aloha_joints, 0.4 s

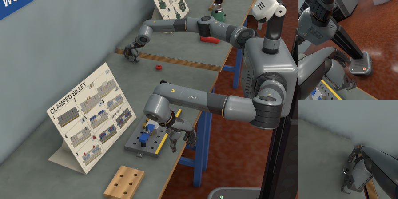R joints 58 69 -66 40 -109 49 -138, 668 -593 867, 0 0 -100, 66 -75 0, 22, tips 17 20 107, 26 73 109, 6 44 75, -13 40 67. L joints 98 97 -93 107 139 -105 -119, 411 360 1034, 1 0 -100, 86 51 1, 50, tips 16 -13 124, 27 -80 125, 6 -80 124, -16 -80 121. Torso joints 622. Camera 483 1518 2025, 3 -83 -56, -100 -4 -1
[1.704, 1.696, -1.630, 1.870, 2.430, -1.827, -2.084, 0.52, 0.016, -0.013, 0.124, 0.027, -0.080, 0.125, 0.006, -0.080, 0.124, -0.016, -0.080, 0.121, 1.019, 1.206, -1.149, 0.706, -1.896, 0.859, -2.411, 0.23, 0.017, 0.020, 0.107, 0.026, 0.073, 0.109, 0.006, 0.044, 0.075, -0.013, 0.040, 0.067, 0.622]

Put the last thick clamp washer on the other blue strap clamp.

[1.705, 1.696, -1.630, 1.871, 2.430, -1.827, -2.084, 0.53, 0.016, -0.013, 0.124, 0.027, -0.079, 0.125, 0.006, -0.080, 0.124, -0.015, -0.080, 0.121, 1.009, 1.196, -1.151, 0.697, -1.897, 0.844, -2.409, 0.23, 0.017, 0.021, 0.107, 0.027, 0.072, 0.109, 0.006, 0.044, 0.075, -0.013, 0.040, 0.067, 0.622]
